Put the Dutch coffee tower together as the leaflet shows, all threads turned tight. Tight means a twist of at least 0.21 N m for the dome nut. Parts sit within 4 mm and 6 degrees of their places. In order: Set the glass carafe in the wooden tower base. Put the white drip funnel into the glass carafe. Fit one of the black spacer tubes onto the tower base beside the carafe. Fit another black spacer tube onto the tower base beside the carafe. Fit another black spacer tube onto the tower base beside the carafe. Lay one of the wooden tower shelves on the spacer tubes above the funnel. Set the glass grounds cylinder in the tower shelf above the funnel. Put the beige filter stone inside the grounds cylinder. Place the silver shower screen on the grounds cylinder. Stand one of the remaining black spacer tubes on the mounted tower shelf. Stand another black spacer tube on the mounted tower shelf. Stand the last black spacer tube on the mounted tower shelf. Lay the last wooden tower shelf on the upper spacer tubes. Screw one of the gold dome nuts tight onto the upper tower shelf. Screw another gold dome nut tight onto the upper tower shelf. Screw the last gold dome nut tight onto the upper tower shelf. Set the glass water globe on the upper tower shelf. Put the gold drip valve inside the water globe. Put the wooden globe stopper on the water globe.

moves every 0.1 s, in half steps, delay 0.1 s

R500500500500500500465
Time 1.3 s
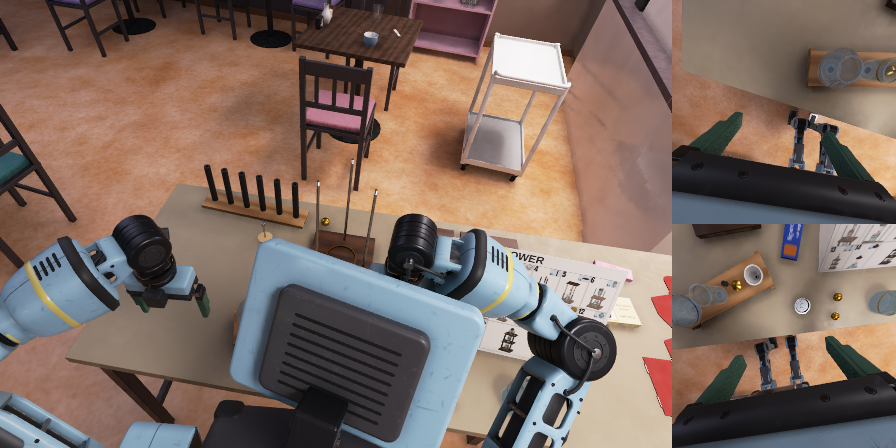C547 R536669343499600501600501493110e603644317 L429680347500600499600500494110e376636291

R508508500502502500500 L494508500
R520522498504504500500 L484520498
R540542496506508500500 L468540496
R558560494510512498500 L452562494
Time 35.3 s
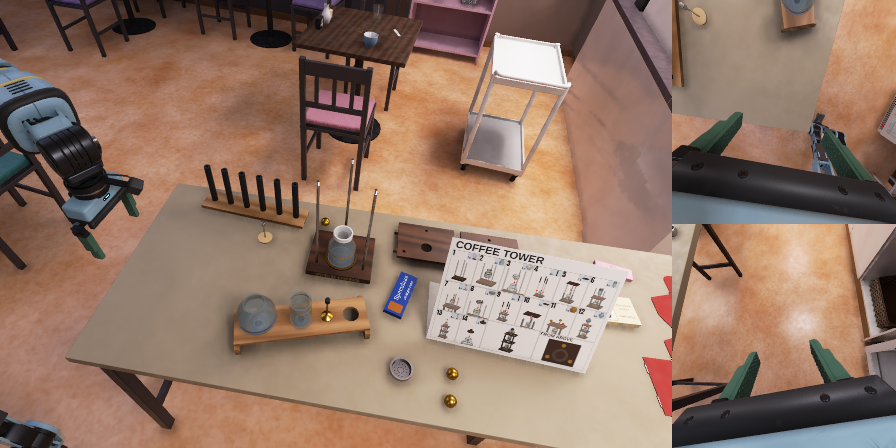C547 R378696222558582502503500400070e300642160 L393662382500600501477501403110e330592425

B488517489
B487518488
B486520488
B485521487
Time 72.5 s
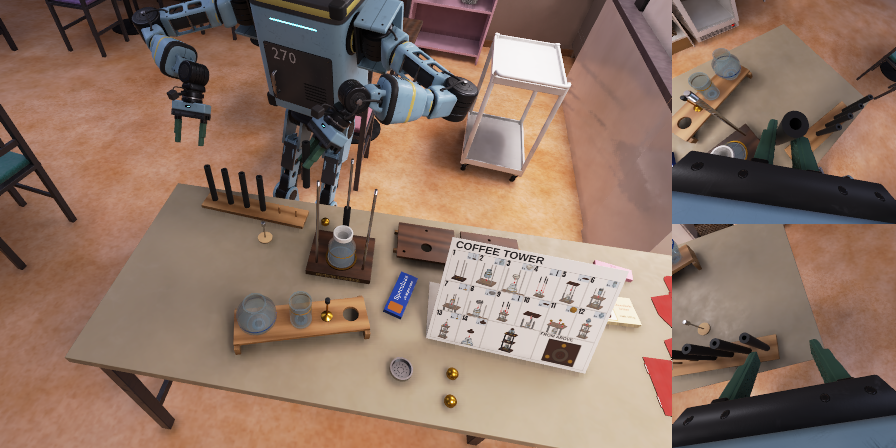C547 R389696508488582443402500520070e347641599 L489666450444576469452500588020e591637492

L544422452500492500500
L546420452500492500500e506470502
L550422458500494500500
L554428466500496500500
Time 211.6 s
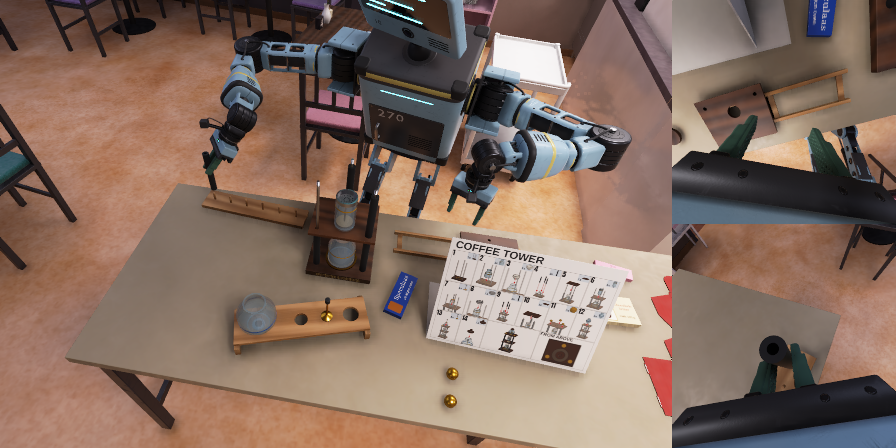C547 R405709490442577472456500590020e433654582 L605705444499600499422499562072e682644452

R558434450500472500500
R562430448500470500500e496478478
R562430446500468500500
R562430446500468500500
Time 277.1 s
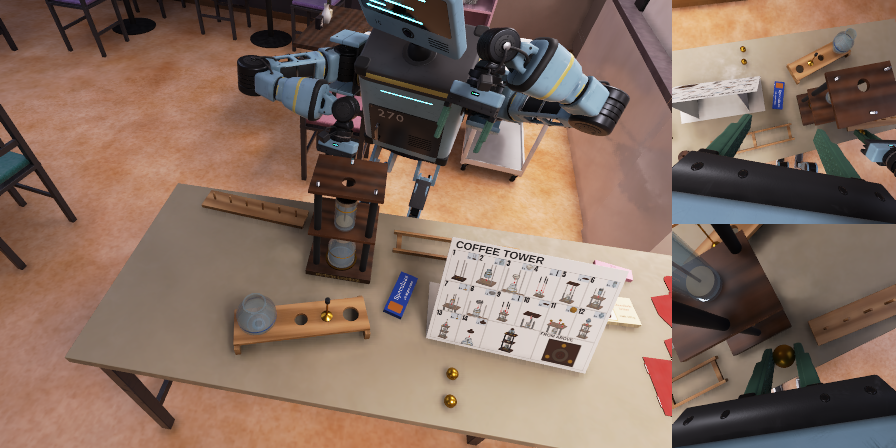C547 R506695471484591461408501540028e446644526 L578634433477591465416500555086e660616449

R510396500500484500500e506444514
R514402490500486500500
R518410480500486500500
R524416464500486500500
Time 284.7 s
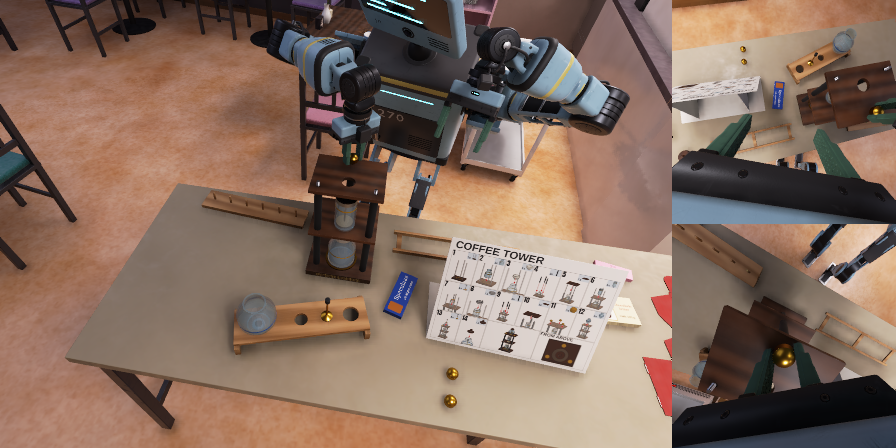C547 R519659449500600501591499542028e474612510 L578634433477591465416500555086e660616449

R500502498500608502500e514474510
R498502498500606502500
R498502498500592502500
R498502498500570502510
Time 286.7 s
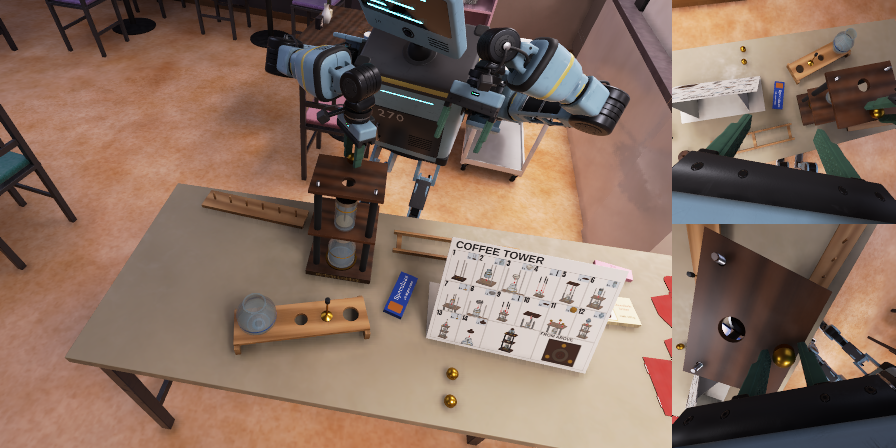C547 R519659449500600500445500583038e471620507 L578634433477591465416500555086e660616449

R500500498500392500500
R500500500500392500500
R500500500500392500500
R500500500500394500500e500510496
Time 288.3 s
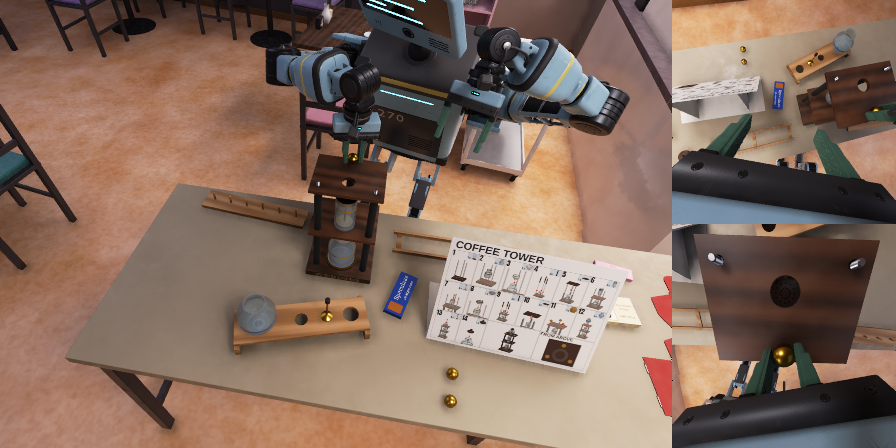C547 R519660449500600500400500501028e471626505 L578634433477591465416500555086e660616449

R498500498500610502500
R498500498500610502500
R498500498500610502500e504478508
R498500498500608502500
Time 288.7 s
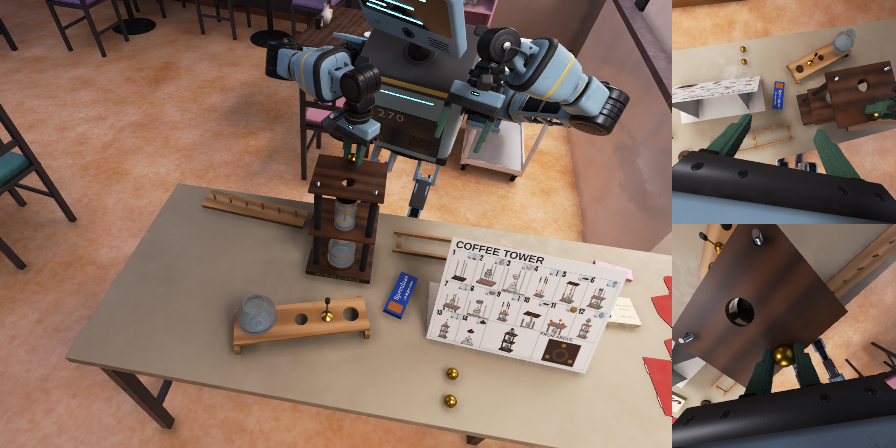C547 R519660449500600500433500575028e471622507 L578634433477591465416500555086e660616449

R498500500502608502500
R498500500502608502500
R498500500502610502500e506478508
R498500500500610502500
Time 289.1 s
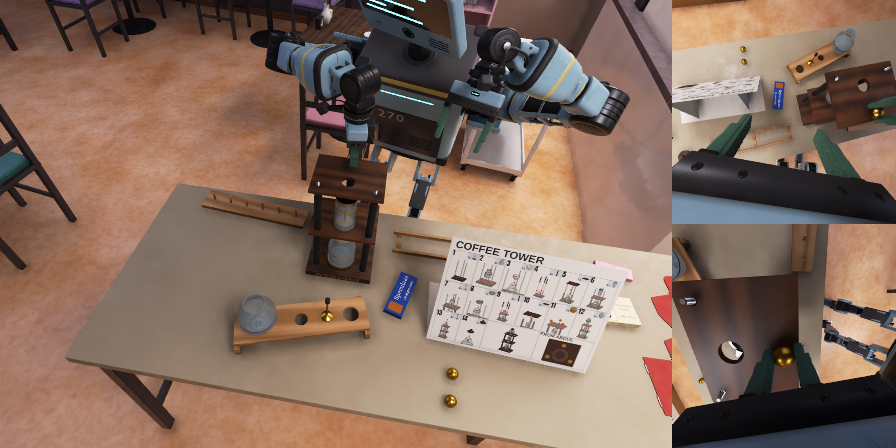C547 R519660449500600500510500600028e472618508 L578634433477591465416500555086e660616449

R498500500502608502500
R498502500502608502500e508480508
R498502500500608502500
R498502500500608502500
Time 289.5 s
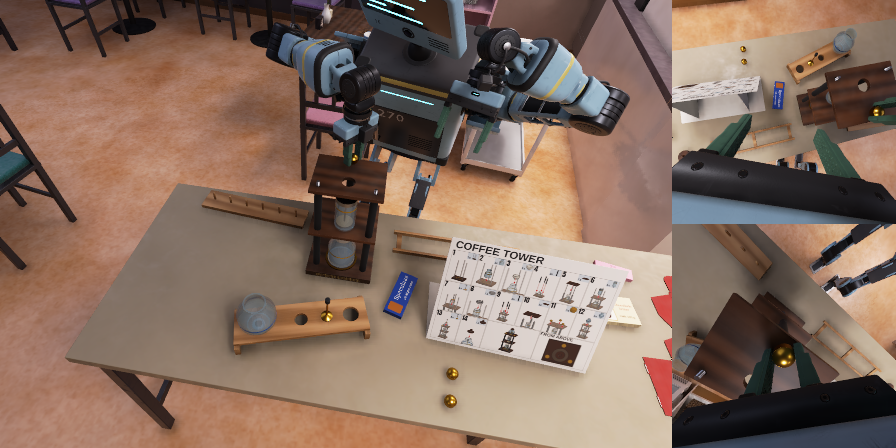C547 R519660449500600500580499560028e473613510 L578635433477591465416500555086e660616449

R498502500502608502500e512474510
R498502500502608502500
R498502500502608502500
R498502500500594502500
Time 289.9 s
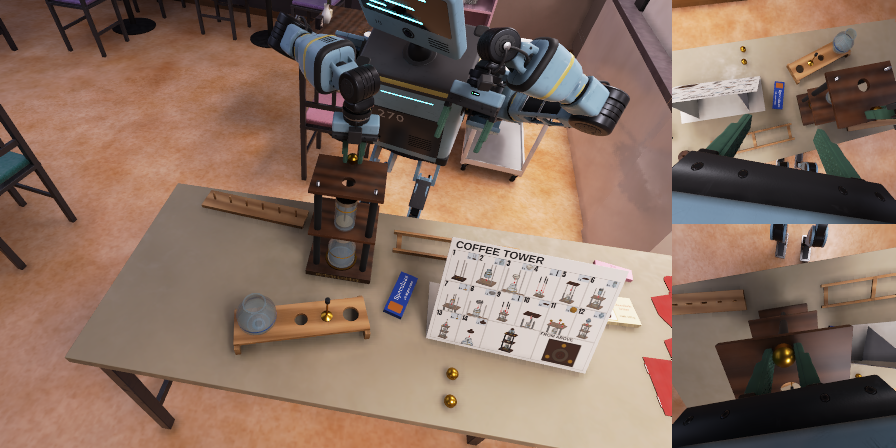C547 R519660449501600500598499482028e475608512 L578634433477591465416500555086e660616449

R498502500500570502510
R498502500502512502500e506492502
R500500500500452500500
R500500500500416500500
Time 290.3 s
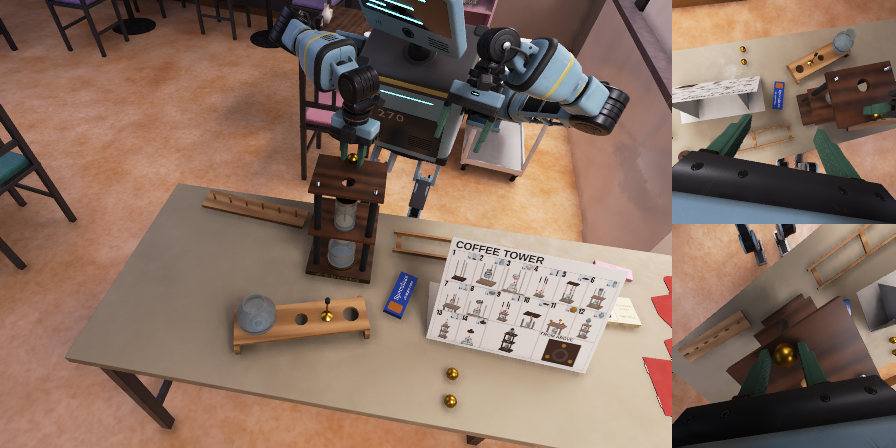C547 R519660449501600501589500454038e477605513 L578634433477591465416500555086e660616449

R500500500500398500500
R500500498498392498500
R500500500498392498500e490520494
R500500500500392500500
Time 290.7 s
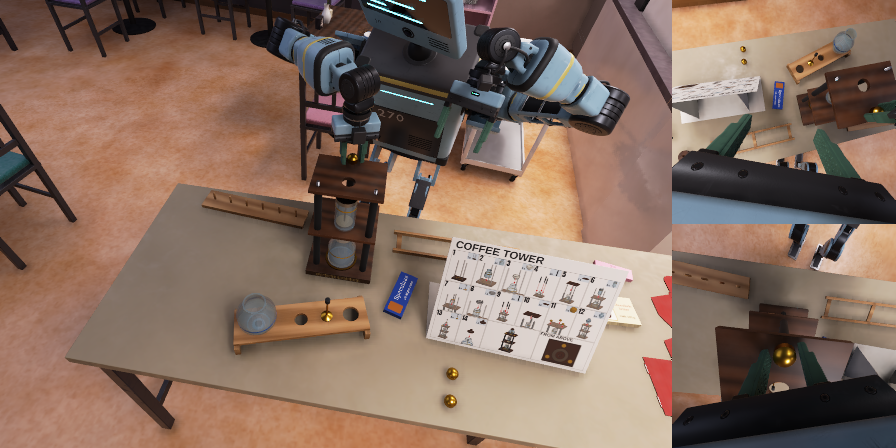C547 R519660448501600500596499528038e474611511 L578634433477591465416500555086e660616449

R500498500500392500500
R500500500500392498500
R500502500500392498500e494516494
R500500500500392498500
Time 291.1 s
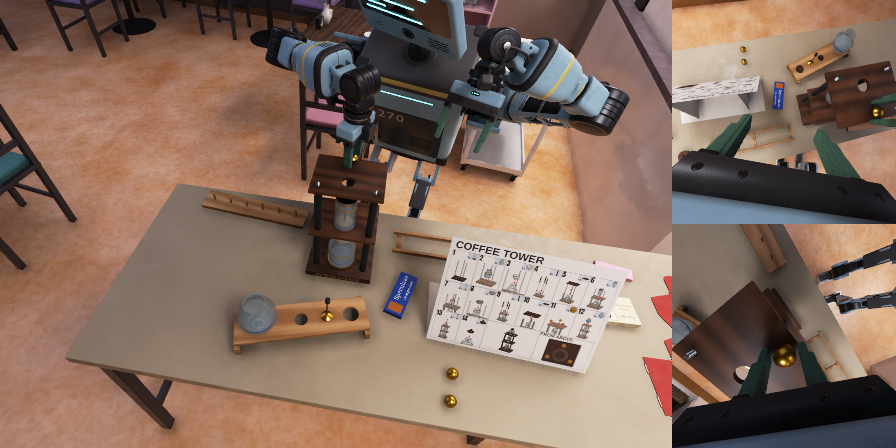C547 R519660449500600501544499590038e473616509 L578634433477591465416500555086e660616449

R500498500498390498500
R498502500500392500500
R500500500500392500500
R500500498500392498500e496516496
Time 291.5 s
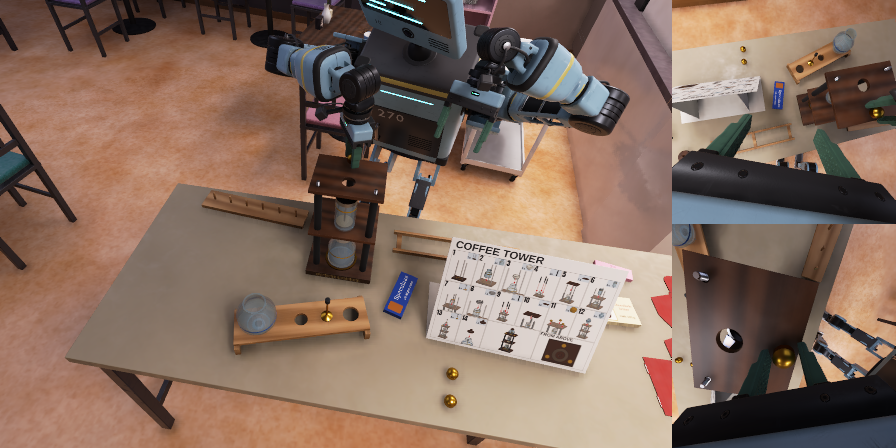C547 R519660449499600500463500593038e471620508 L578634433477591465416500555086e660616449

R500500500500394498500
R500500500498394500500
R500500500498392500500
R500500500500392500500e498514496
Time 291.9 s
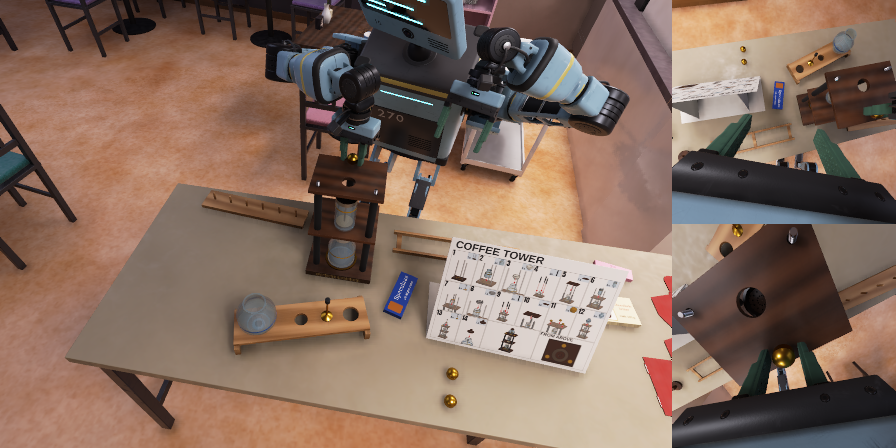C547 R519660448500600499407500536038e471624506 L578634433477591465416500555086e660616449

R500500500500394500500
R500500500500406500500
R500500500500424500500
R500500500500456500500
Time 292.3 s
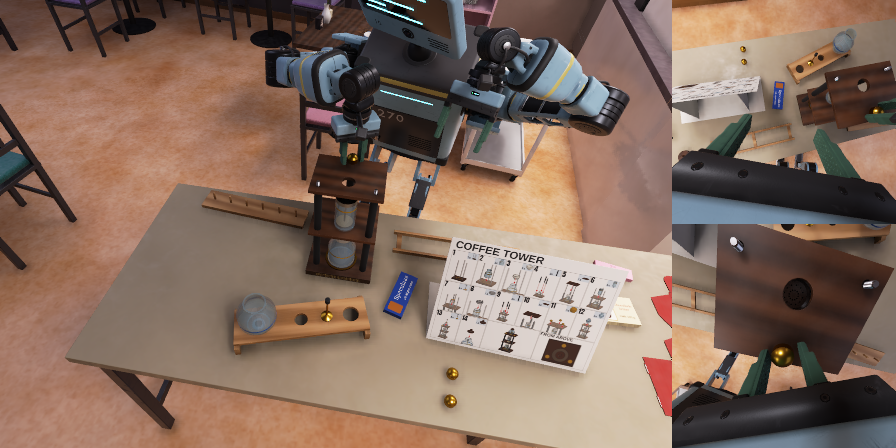C547 R519660449500600499407500462038e470627505 L578634433477591465416500555086e660616449

hold
hold
R502500500500532500487e500490504
R500500500500566500500
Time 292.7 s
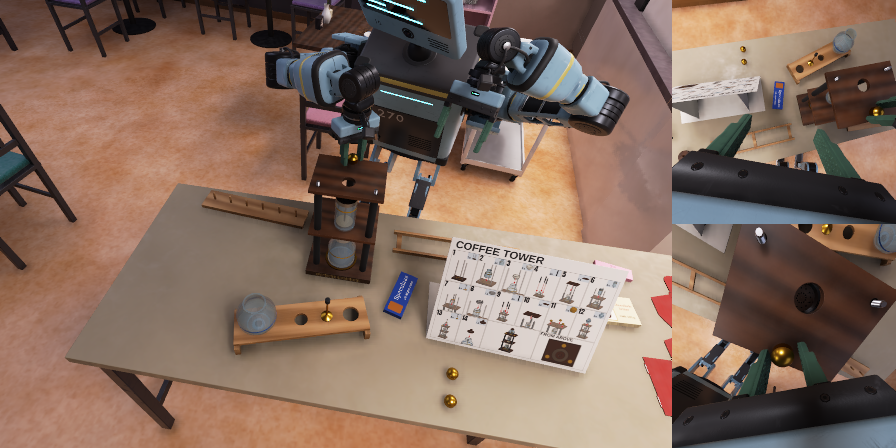C547 R519660449500600499411500454038e470628505 L578634433477591465416500555086e660616449

R500500500500588500500
R498502498500600500500
R498502500502606500500e502482506
R498502500502608502495
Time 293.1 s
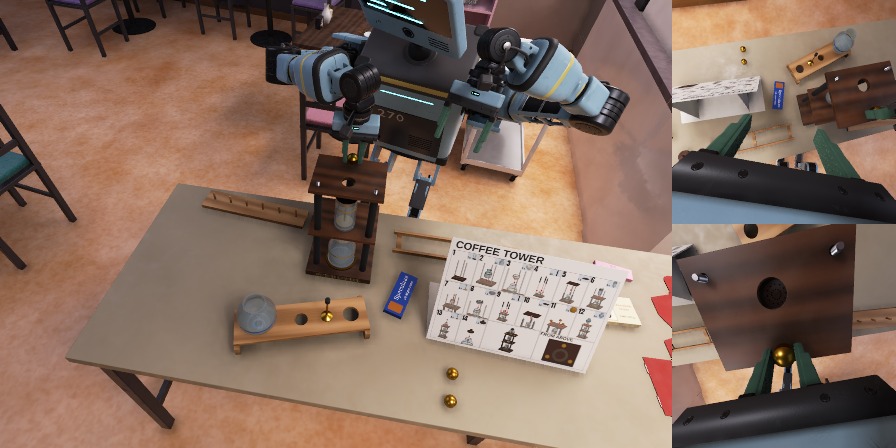C547 R519660449500600499402500521029e471625506 L578634433477591465416500555086e660616449

R498502500502608502500
R498502500500610502500
R498502500500610502500e504478508
R498502500502608502500
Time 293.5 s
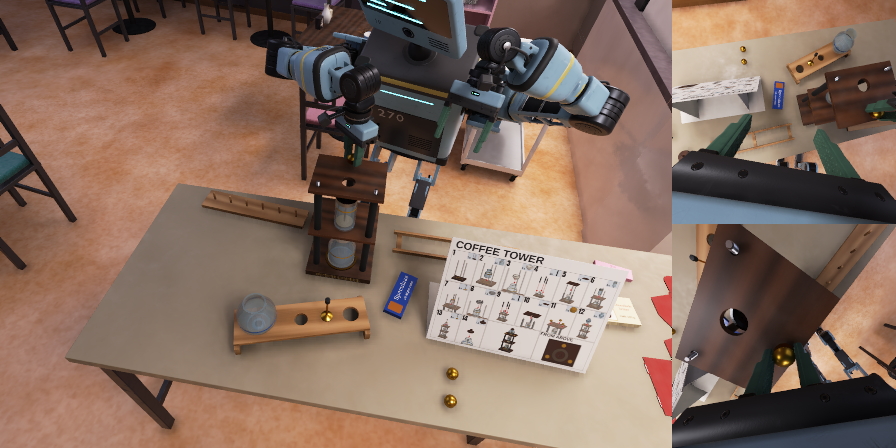C547 R519660449500600500450500587028e471622507 L578634433477591465416500555086e660616449

R498502500502608502500
R498502500502608502500
R498502500502610502500e506480508
R498502500502610502500
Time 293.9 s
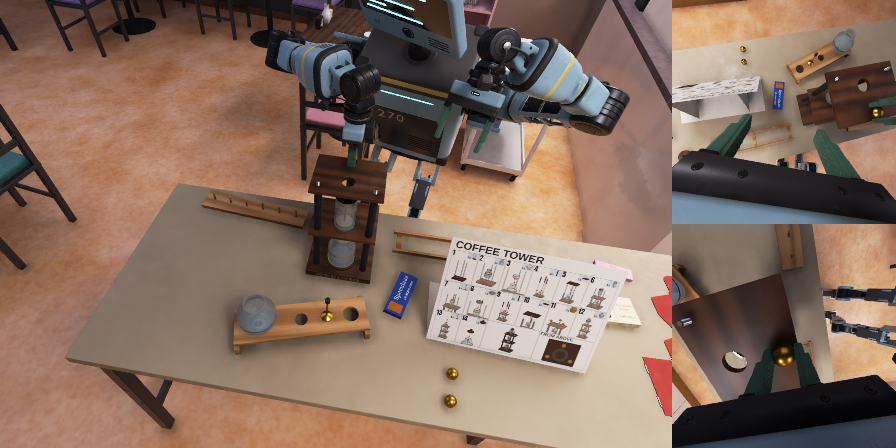C547 R519660449500600500530500595028e472617508 L578634433477591465416500555086e660616449

R498502500500608502500
R498504500500608502500e508476510
R498504500502610502500
R498504500502608502500
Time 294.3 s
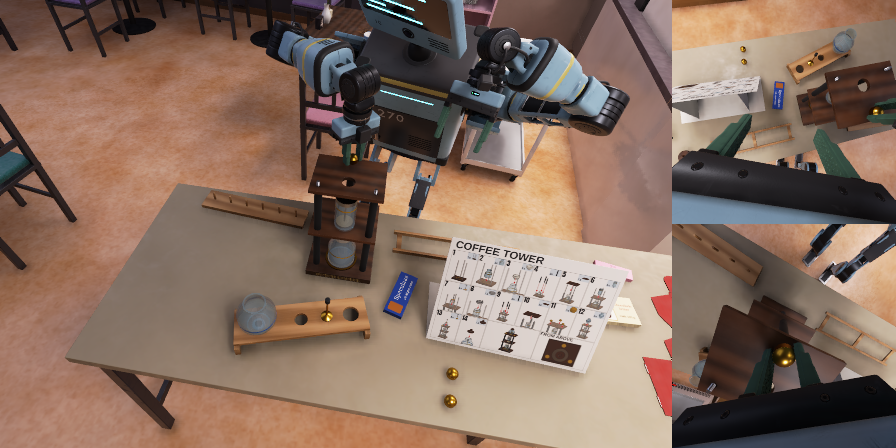C547 R519660449501600500591499542028e473612510 L578634433477591465416500555086e660616449

R498504500500608502500
R498504500500606502500e512474510
R498504500502592502500
R498504500502570502510
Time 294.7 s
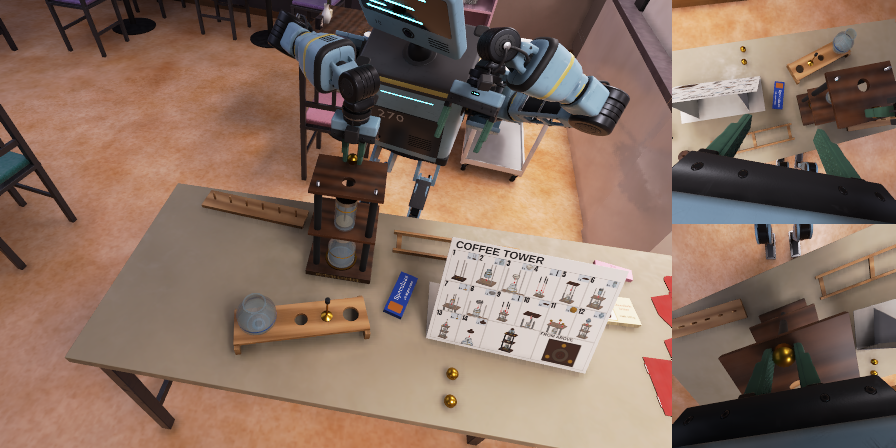C547 R519660449501600500593499463028e475608513 L578634433477591465416500555086e660616449

R498504500502512502500
R500500500500452500500
R502498500498416498500e492514494
R500500500498398500500
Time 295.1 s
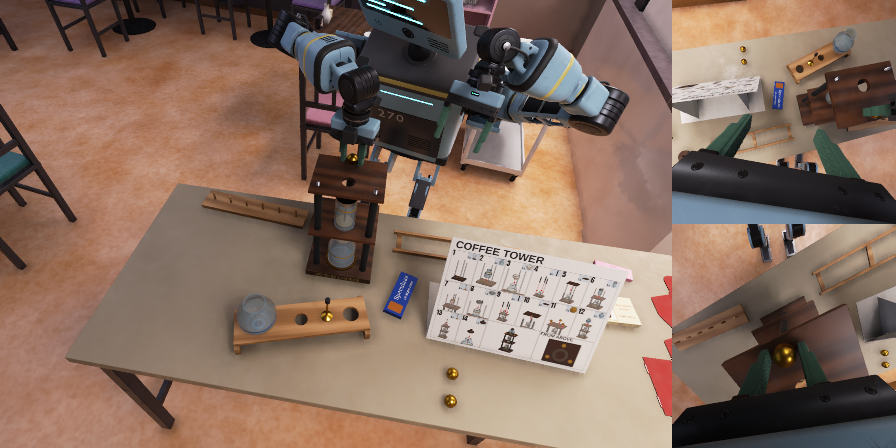C547 R519660449501600501595499468038e476607513 L578634433477591465416500555086e660616449

R500500500500392500500
R500500500500392498500
R500500498500392498500
R500500500500392500500e494518494
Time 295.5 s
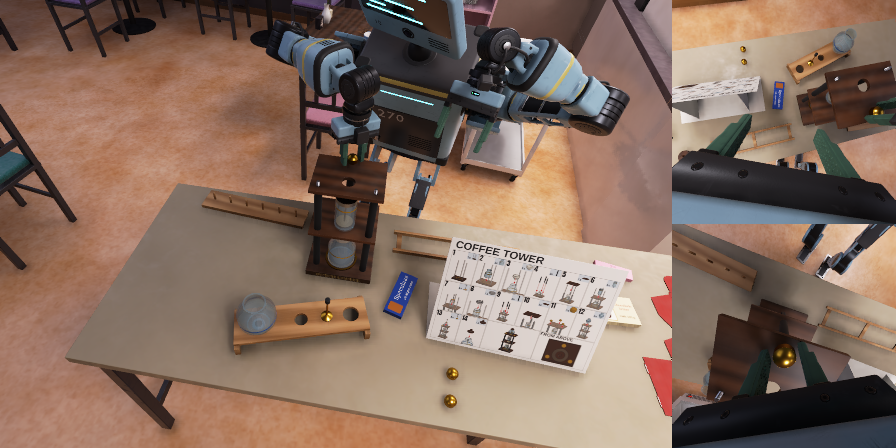C547 R519660449501600501588499548038e474612510 L578634433477591465416500555086e660616449

R500500500498392500500
R500500500498392498500
R498500500500392498500e494518494
R500500500500392500500
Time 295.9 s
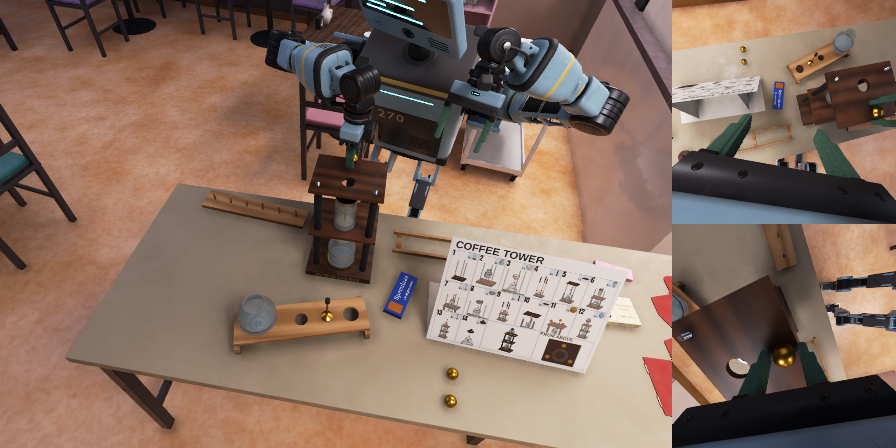C547 R519660449500600500524500597038e472617509 L578634433477591465416500555086e660616449

R500500500500392500500
R500500500500394498500
R500500498500392498500e498514494
R500500500500390500500
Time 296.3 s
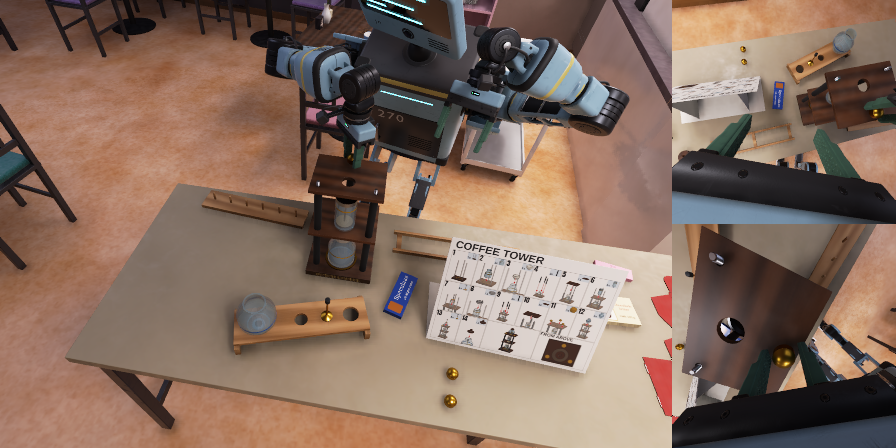C547 R519660449500600500445500583038e471621507 L578634433477591465416500555086e660616449

R500500500498392500500
R500502500500394498500
R500500500500394500500
R500500500500394500500e500510496
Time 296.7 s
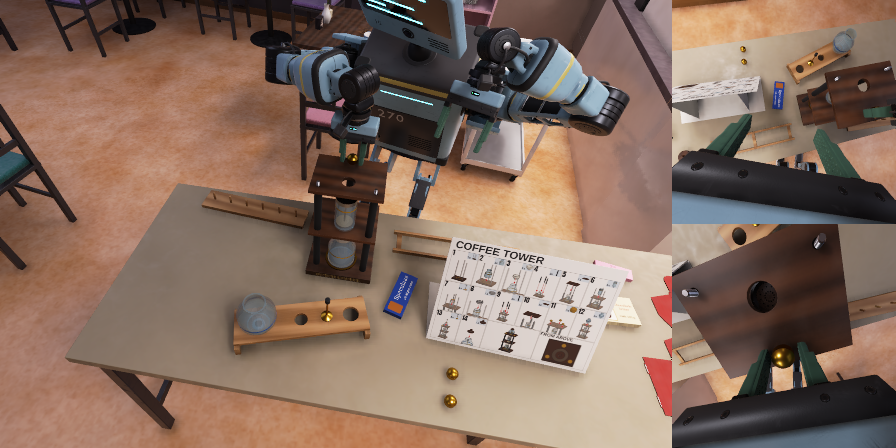C547 R519660449500600500401500516038e470625506 L578634433477591465416500555086e660616449

R500500500500406500500
R500500500500426500500
R502502500500456500500
hold
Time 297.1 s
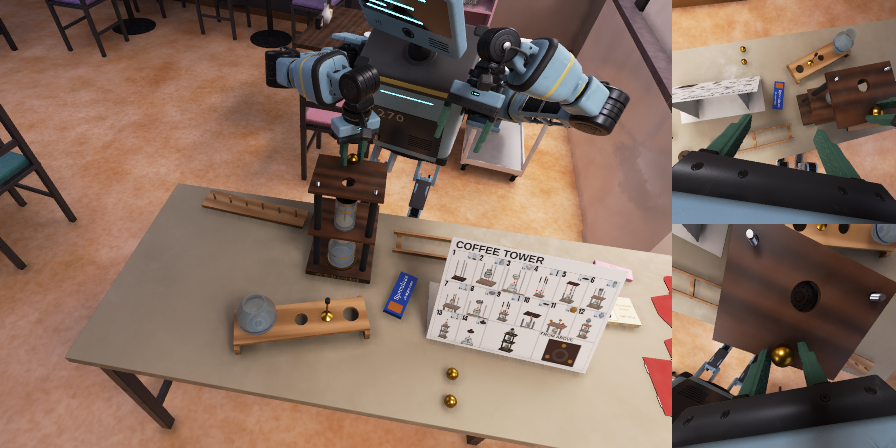C547 R519660449500600500411500453038e470627505 L578634433477591465416500555086e660616449

hold
R500498500
hold
hold
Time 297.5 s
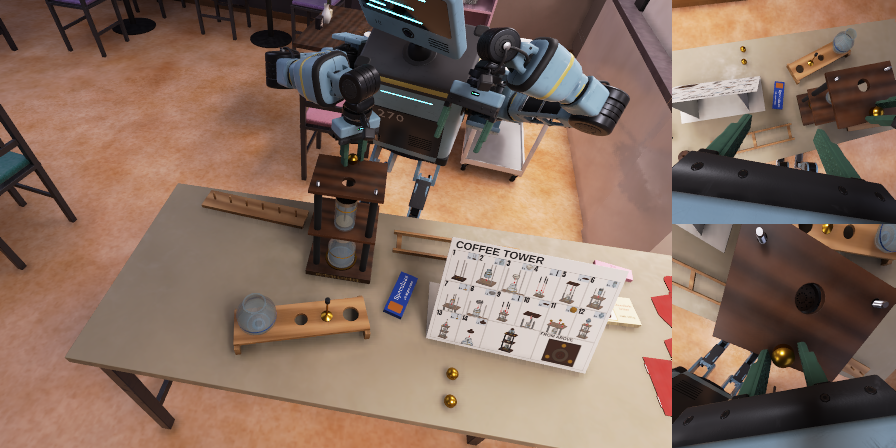C547 R519660449500600500413500451038e471628505 L578634433477591465416500555086e660616449

R500500500500530500487
R500500500500564500500
R500502500500588500500e498472514
R498502498500602500494e502456518
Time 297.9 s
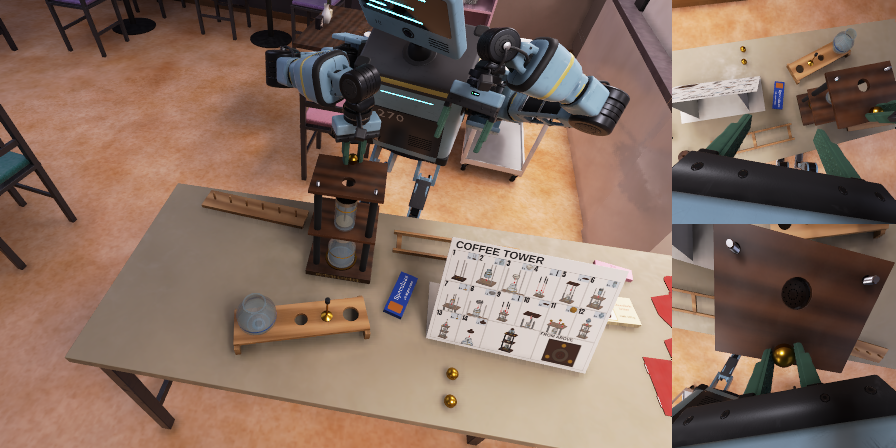C547 R519660449500600500402500481029e471627505 L578634433477591465416500555086e660616449

R498502500502608502500
R498502500502608502500
R498502500500608502500
R498502500500608502500
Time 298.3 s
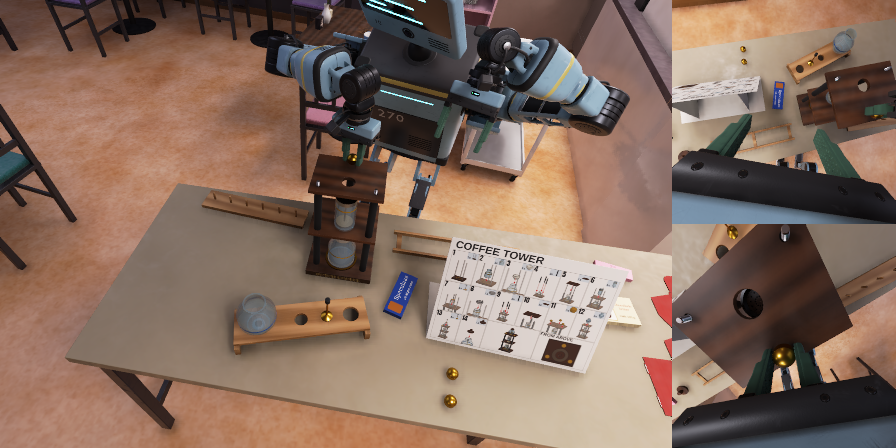C547 R519660449500600500419500559028e471620507 L578634433477591465416500555086e660616449

R498502500502608502500e506476510
R498502500502608502500
R498502500502608502500
R498502500502608502500
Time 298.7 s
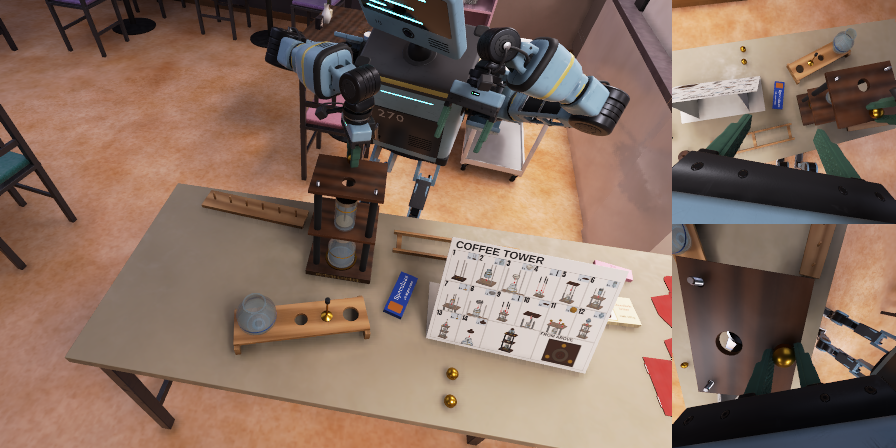C547 R519660449500600500489500599028e472616509 L578634433477591465416500555086e660616449

R498502500502606502500
R498502500502606502500
R498502500502606502500
R498502500502608502500
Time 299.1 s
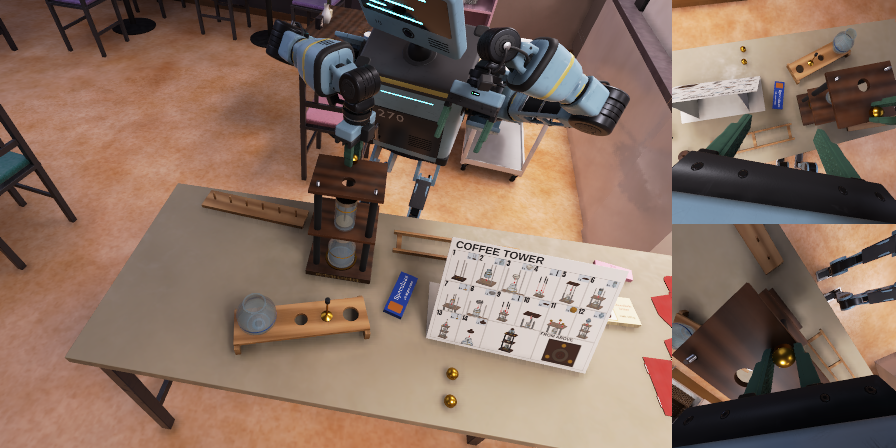C547 R519660449500600500565500576028e474612511 L578634433477591465416500555086e660616449

R498502500502608502500
R500502500502608502500
R498502500502608502500e516472510
R498502500500606502500
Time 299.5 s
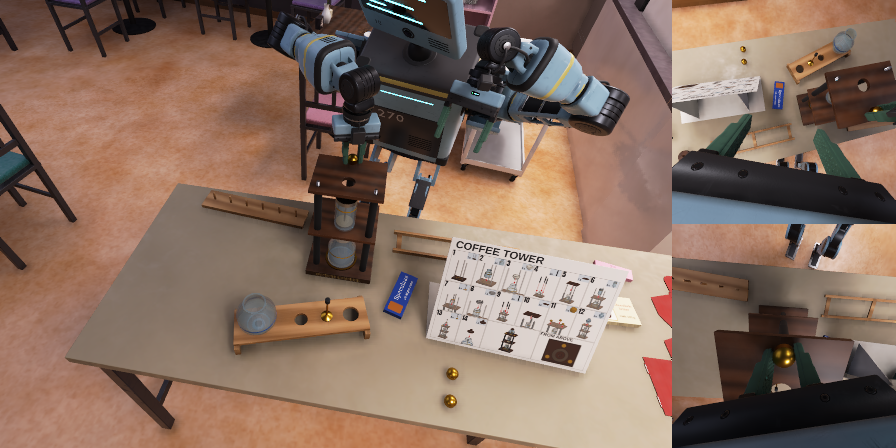C547 R519660449501600501600499504028e475608512 L578634433477591465416500555086e660616449

R498504500500594502500
R498504500502576502510
R498504500502520502500
R498502500500458500500
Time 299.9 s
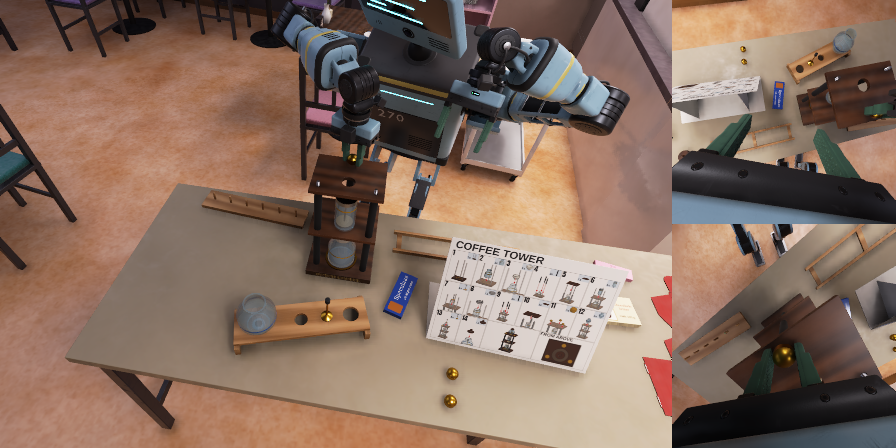C547 R519660449501600500583499445037e478603514 L578634433477591465416500555086e660616449

R500498500500416500500e492516492
R500500500498398500500
R502500500498392498500
R500500500500392498500
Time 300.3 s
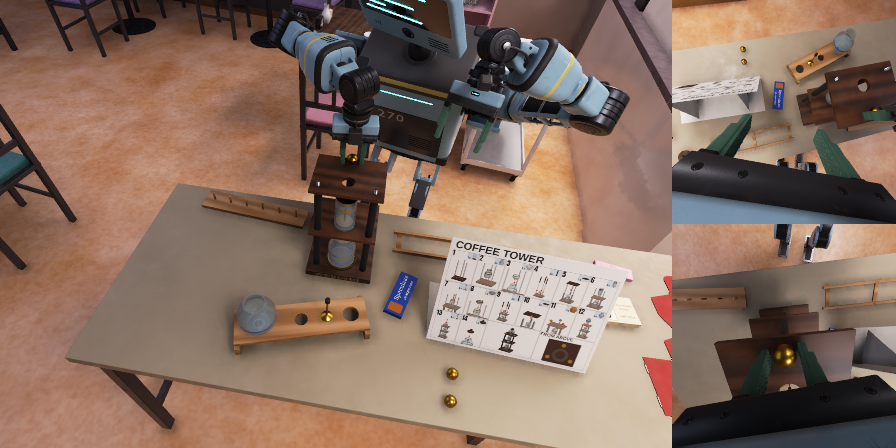C547 R519660449501600500600499506038e476607513 L578634433477591465416500555086e660616449

R500500498500392500500e494520490
R500500498500392500500
R500500500500392498500
R500500500500392498500e490522494
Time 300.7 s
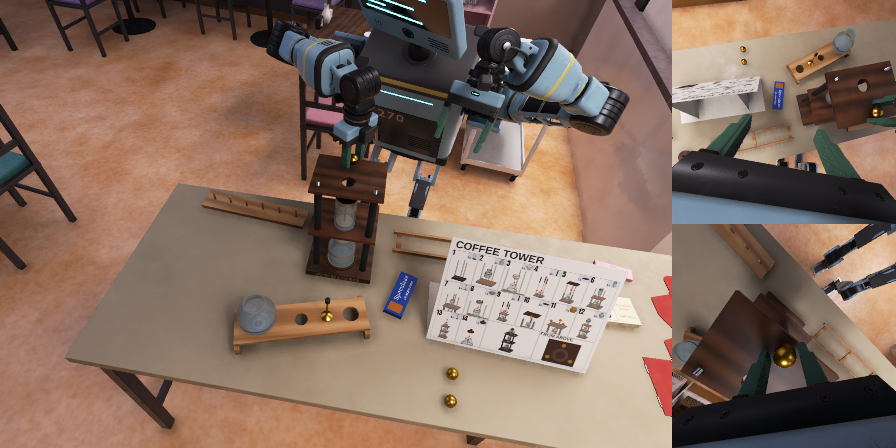C547 R519660448500600501563500578038e474612510 L578634433477591465416500555086e660616449

R500500500498392498500
R500500500498394498500
R498500500500392500500e496516494
R500500500500392500500
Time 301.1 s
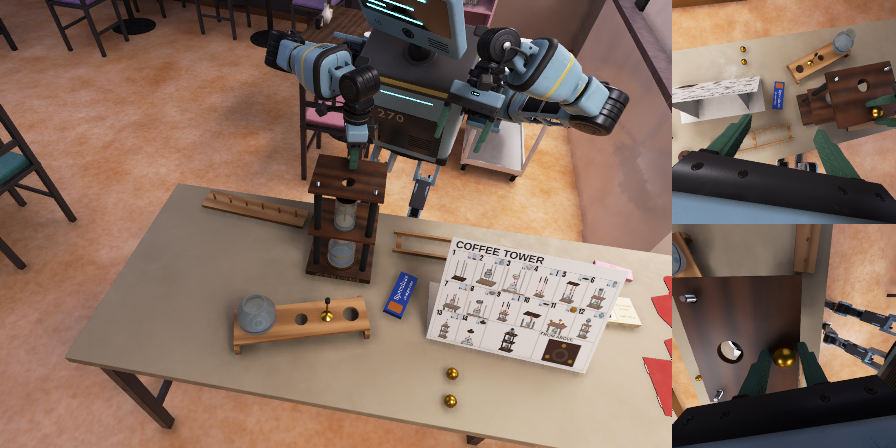C547 R519660449500600500485500599038e472617509 L578634433477591465416500555086e660616449

R500500500500392500500
R500500500500392498500
R500500500500392498500e496514496
R500500500498392500500
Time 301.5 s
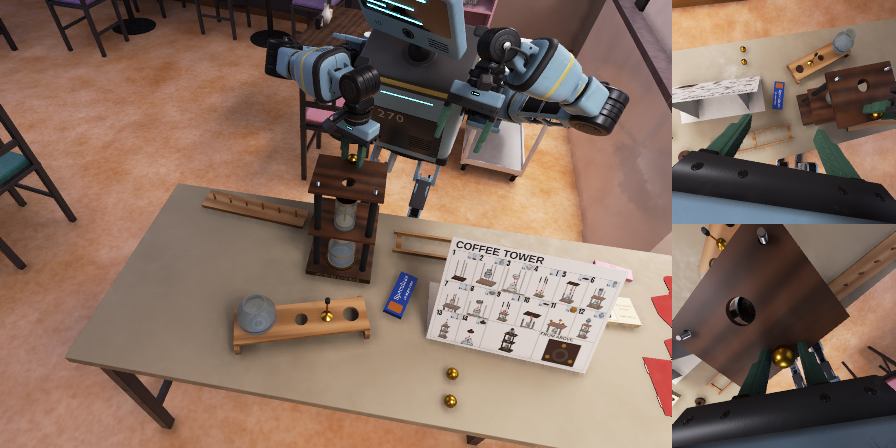C547 R519660449500600500417500555038e471621507 L578634433477591465416500555086e660616449

R500500500498392500500
R500500500500394500500
R500500498500406500500
R502500500500422500500e500506498
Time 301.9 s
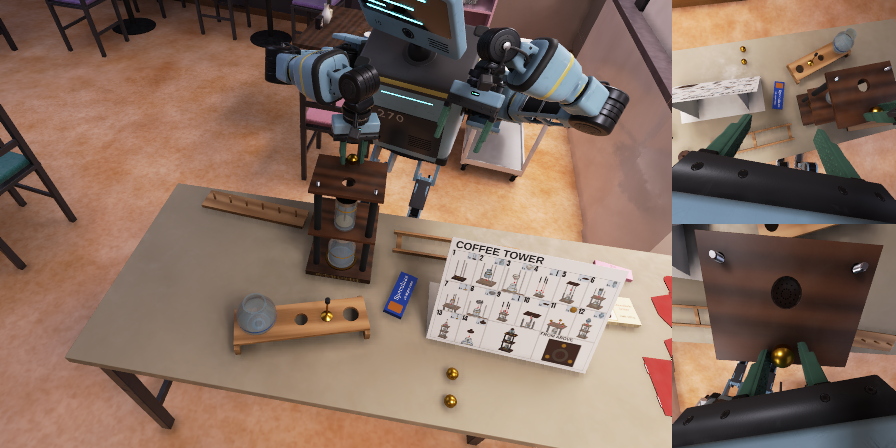C547 R519660449500600499402500478038e470625506 L578634433477591465416500555086e660616449

R502500500500454500500
R500500500500484500500
hold
hold
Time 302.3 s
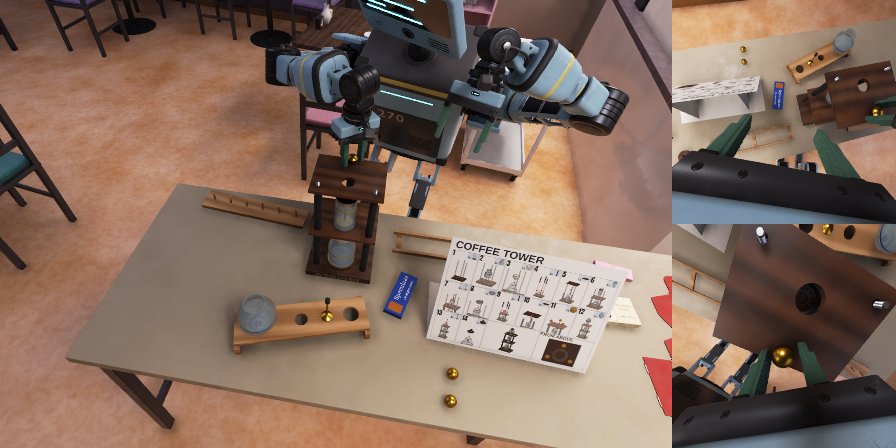C547 R519660448500600499413500451038e470626505 L578634433477591465416500555086e660616449

R500500500500532500487
R500500500500566500500
R500500500500588500500
R498500500500602502495e502482506
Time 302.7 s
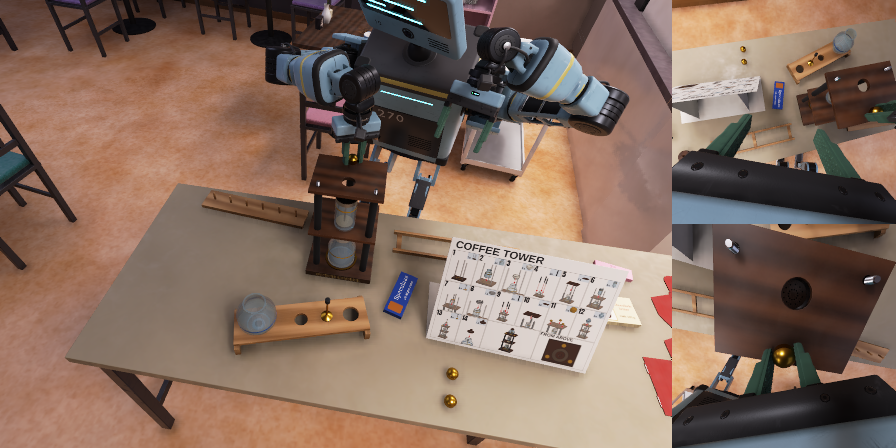C547 R519660449500600499402500482028e470625506 L578634433477591465416500555086e660616449

R498500500502606502500
R498500500502608500500
R498500500500610502500e504482506
R498500500500610502500
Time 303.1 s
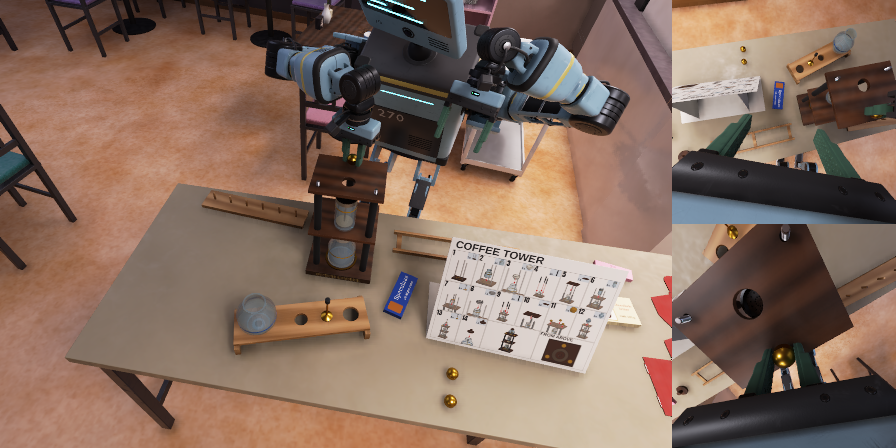C547 R519660449500600500419500559028e471622507 L578634433477591465416500555086e660616449

R498502500502608502500e506478508
R498502500502608502500
R498502500502608502500
R498502500502608502500
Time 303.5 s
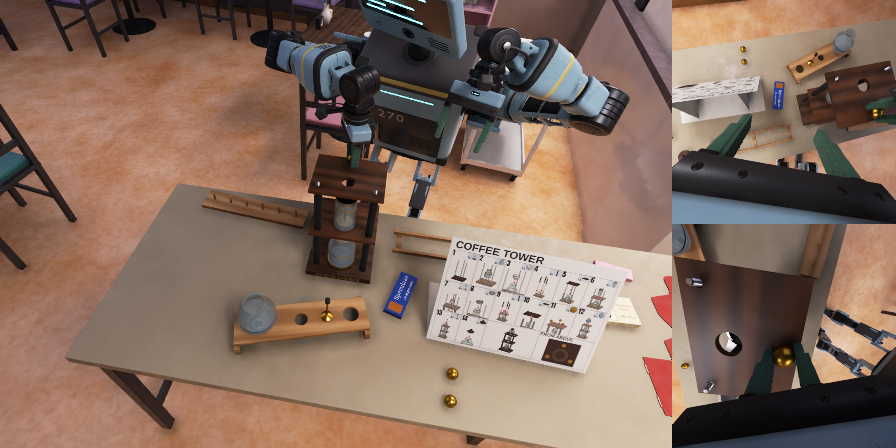C547 R519660449500600500490500599028e472618509 L578634433477591465416500555086e660616449

R498502500502608502500e510474508
R498502500502608502500
R498502500502608502500
R498502500502608502500
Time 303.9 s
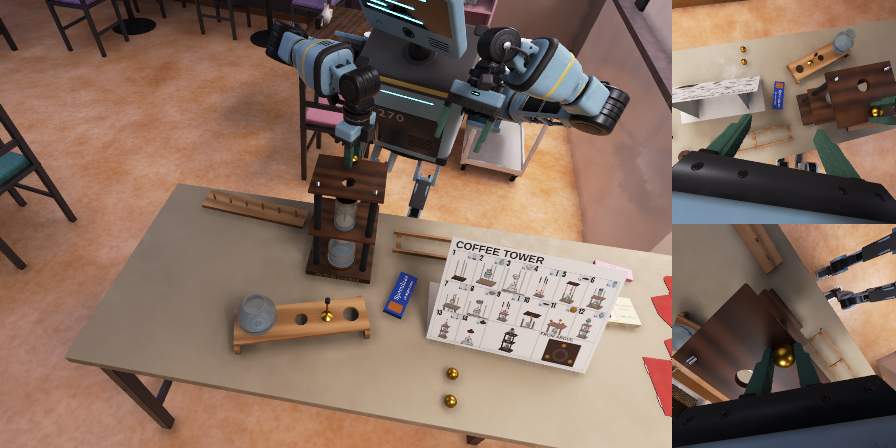C547 R519660449500600500566500575028e473613510 L578634433477591465416500555086e660616449

R500502500502608502500
R500502500502608502500e514474510
R498502500502608502500
R498502500502606502500
